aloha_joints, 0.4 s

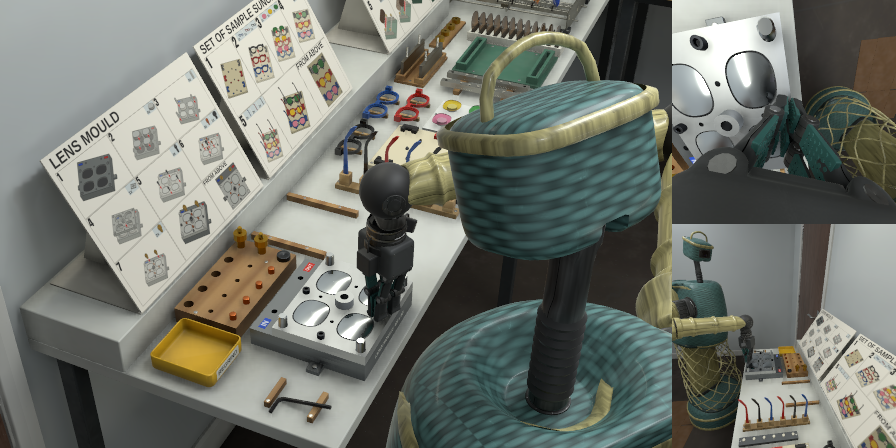R joints 102 49 77 124 -87 -82 152, 615 -146 78, 0 0 -100, -98 -20 0, 3. Torso joints 584. Base. Camera -404 477 1115, 72 -37 -59, -47 -88 -1
[1.773, 0.857, 1.340, 2.162, -1.515, -1.432, 2.660, 0.03, 0.584, 0.000, 0.000, 0.000]

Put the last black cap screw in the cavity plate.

[1.771, 0.857, 1.339, 2.161, -1.517, -1.429, 2.661, 0.15, 0.584, 0.000, 0.000, 0.000]
